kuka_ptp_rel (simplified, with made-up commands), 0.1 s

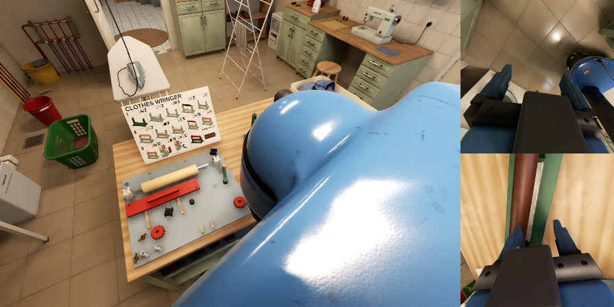R joints 69 30 89 -8 -103 46, 255 -756 980, -3 -30 -95, -88 45 -12, 60. L joints 62 26 71 0 -97 -62, 322 669 842, 0 0 -100, 0 -100 0, 94. Torso joints 706. Base. Head -55 51. Camera 74 -63 1627, 36 -52 -77, -82 -57 0

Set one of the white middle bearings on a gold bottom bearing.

R: PTP_REL {A1 0.22, A2 -2.45, A3 4.62, A4 1.22, A5 -0.19, A6 -3.83}
L: PTP_REL {A1 0.00, A2 -0.02, A3 0.05, A4 0.00, A5 -0.03, A6 0.00}
